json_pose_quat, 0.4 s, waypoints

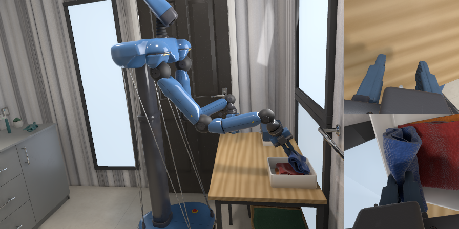R 732 -245 135, 52 5 -86, -85 -9 -52, 11. L 406 222 82, 14 -24 -96, -38 -91 17, 45. Base. Camera 639 -1604 712, -34 91 -25, 94 32 -11
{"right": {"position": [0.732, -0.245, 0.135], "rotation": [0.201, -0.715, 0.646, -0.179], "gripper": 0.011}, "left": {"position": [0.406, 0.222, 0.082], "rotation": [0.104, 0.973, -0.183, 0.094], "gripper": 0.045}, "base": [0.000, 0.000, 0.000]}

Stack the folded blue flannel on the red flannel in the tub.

{"right": {"position": [0.710, -0.247, 0.104], "rotation": [0.137, -0.730, 0.658, -0.125], "gripper": 0.008}}
